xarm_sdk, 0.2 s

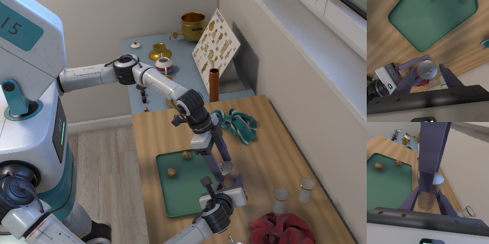R 634 -82 106, 39 82 -43, 90 -22 38, 56. L 610 -74 165, 34 -18 -92, 48 88 1, 78. Base. Camera 386 -878 1053, 10 76 -64, 98 -17 -4
right.set_servo_cartesian([634.1, -81.9, 105.9, 138.4, -54.9, 112.0])
right.set_gripper_position(375)
left.set_servo_cartesian([610.4, -73.9, 165.4, 179.4, 22.7, 151.2])
left.set_gripper_position(515)
base.move(0.0, 0.0, 0.0)

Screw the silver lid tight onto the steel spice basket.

right.set_servo_cartesian([633.9, -81.9, 105.9, 138.2, -55.0, 112.0])
right.set_gripper_position(310)
left.set_servo_cartesian([608.2, -73.5, 198.4, 179.3, 22.7, 151.1])
base.move(-0.1, 0.0, 0.0)
